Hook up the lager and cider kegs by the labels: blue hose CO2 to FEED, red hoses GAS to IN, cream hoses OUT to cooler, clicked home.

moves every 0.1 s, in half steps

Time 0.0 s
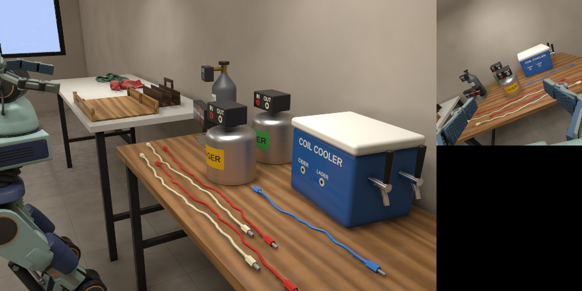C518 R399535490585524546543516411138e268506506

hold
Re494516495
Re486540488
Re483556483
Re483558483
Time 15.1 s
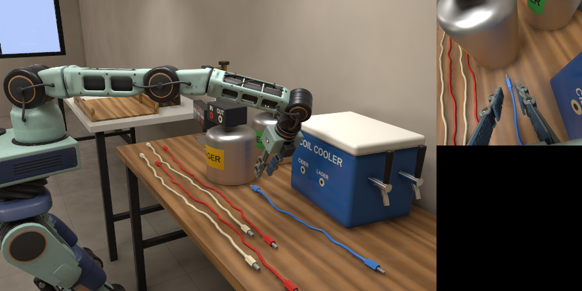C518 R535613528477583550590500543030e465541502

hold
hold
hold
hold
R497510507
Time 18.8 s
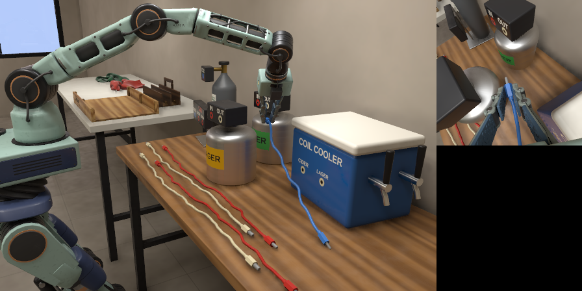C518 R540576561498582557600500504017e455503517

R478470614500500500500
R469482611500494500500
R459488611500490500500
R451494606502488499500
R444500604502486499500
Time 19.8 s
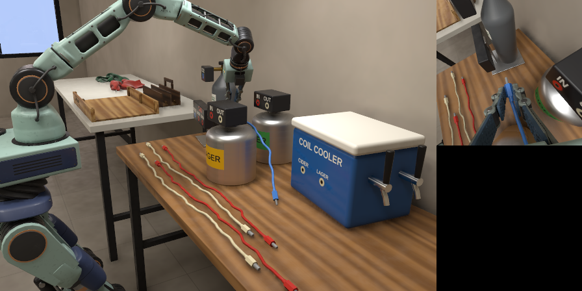C518 R512575613490581557598500518017e442491540

R398540550503508500500
R396542540503512500500
R396546533504514502500
R396548533506518501500
R402546535504522499500
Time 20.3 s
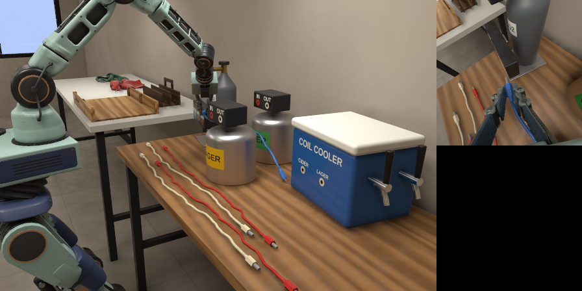C518 R482588626497579562600500506017e430479541

R401546544503530500500e468480513
R411542551501536502500e480490514
R434532545500534500500e502504503
R459524532497528500500e538522478
R473518527498524501500e573546458
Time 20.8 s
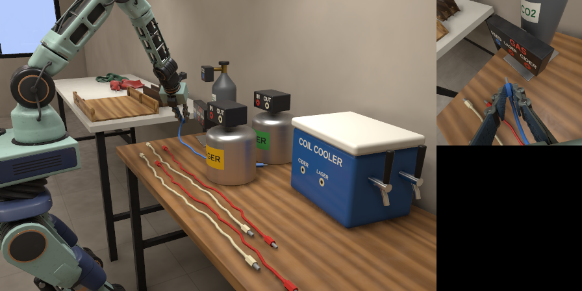C518 R462598637513578561598500479017e430479540

R477510533500526500500e571554469
R477504551502534499500e541548510
R475506562500544500500e509540557
R478506570498550501500
R486506569498554501500
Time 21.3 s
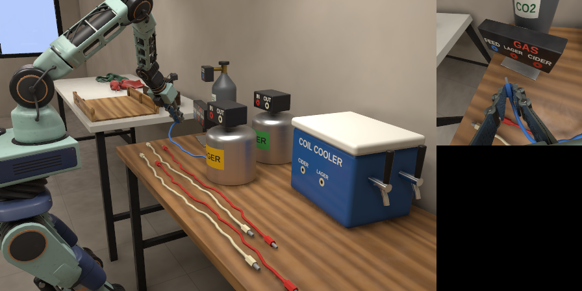C518 R455601651533579551583500445017e438491547

R492504567498554501500
R493502569498552501500
R494502568498552501500
R496502567498552501500
R506502564498548501500
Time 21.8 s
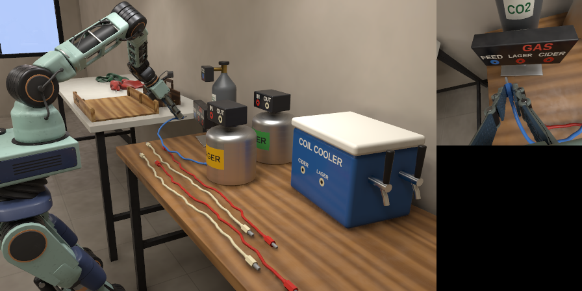C518 R453602669551582527547500412017e427505573

R519502560500542500500
R527502542502528499500
R531500522502514499500
R523498508502504499500
hold
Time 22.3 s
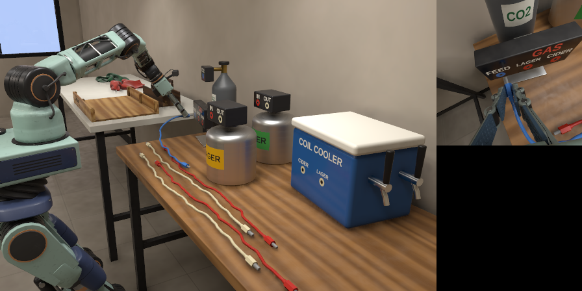C518 R459603679555583514525500403017e419520585

hold
hold
hold
R502500503
R502500506
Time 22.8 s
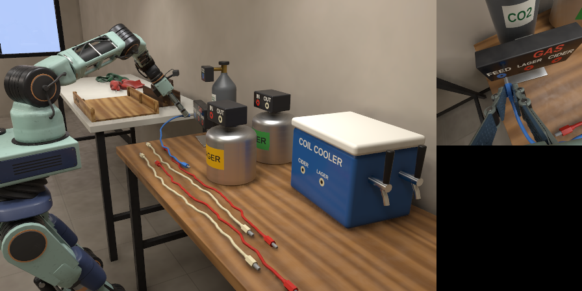C518 R460603679555582515526500403017e419520585

R501502509500502503500
R501502512
R503502510
R505502507
R506502505
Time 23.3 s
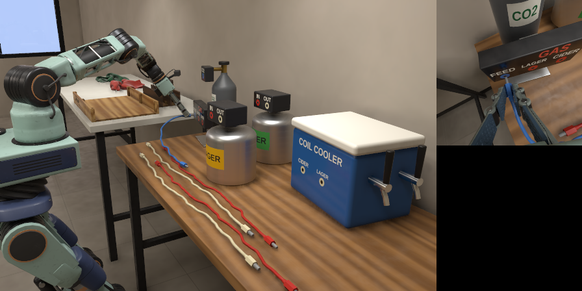C518 R460603682554583514525500403017e417523587

R509500506
R509498506
R510498503
R510500503500502500500
R511498505
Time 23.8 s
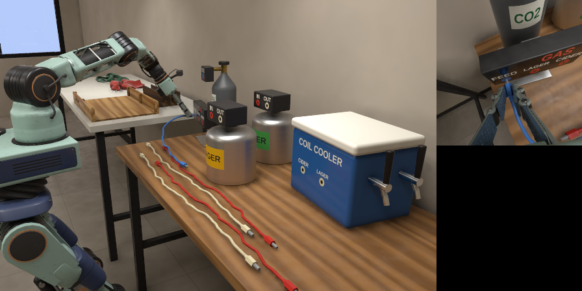C518 R462603683553584513524500403017e417526588

R512498503
R515498504
R515500504
R513500505
R515500504
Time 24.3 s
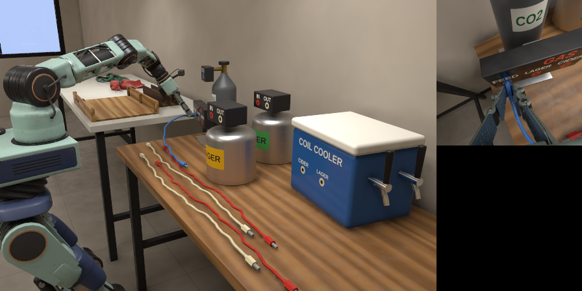C518 R464603683553584513524500403017e416528589

R518500504
R521500505
R521500505
R523500505
R523500505
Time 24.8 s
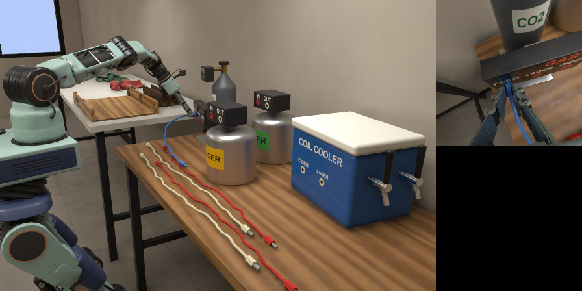C518 R465604684553584513524500403017e415530589

R523500505
R525500507
R527500507502500496500
R530500508
R503502500502500499500
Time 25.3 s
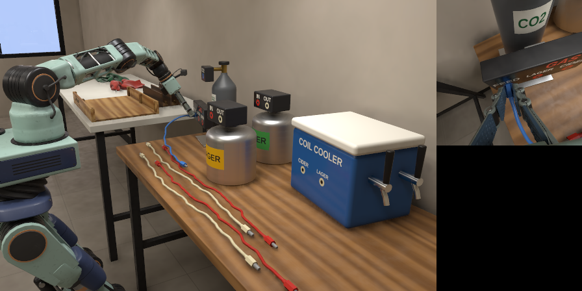C518 R466604684552585512524499403017e414532590

R500502500502500496500
hold
hold
hold
hold
R499500498502502499500
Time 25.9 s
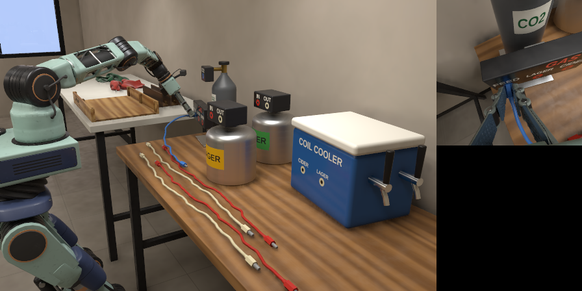C518 R466604684553584513525499403017e416530589

R498500497
hold
hold
R496500498500500500515
R496500498500500500513
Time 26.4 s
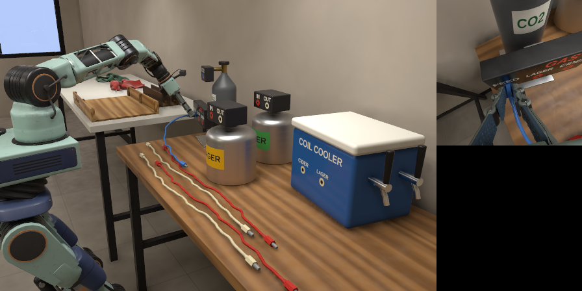C518 R466604683553583514525500403019e417528588

hold
hold
R499498498
R493488497
R484474494500504500500
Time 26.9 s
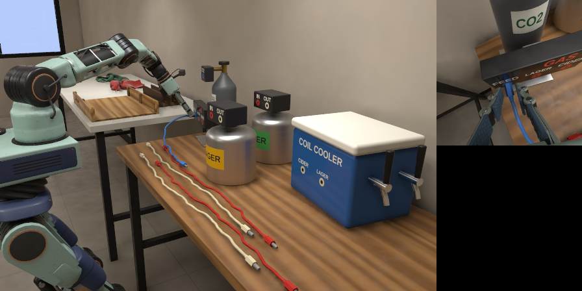C518 R465603683553583514525500403030e417527588

R468456486500510500500
R457448474500518497500
R467470447500532497500
R486506422500546497500
R500528407498550497500
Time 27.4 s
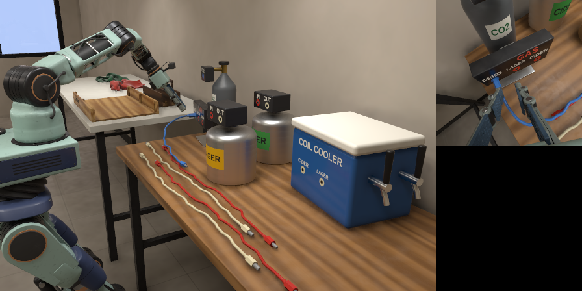C518 R457595672557582502501501400030e416517586

R501536398498552497500
R498534394498552497500
R497528392498552497500
R491526388498552497500
R490526387498554497500
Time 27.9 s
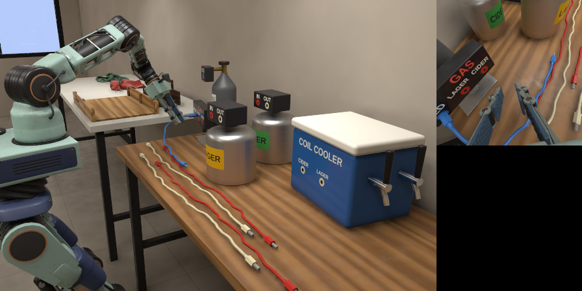C518 R456603644554580474456501410030e421513581

R491522388496554498500
R494522391496554498500
R495522400496550498500
R496524412497544500500
R500526438496532501500
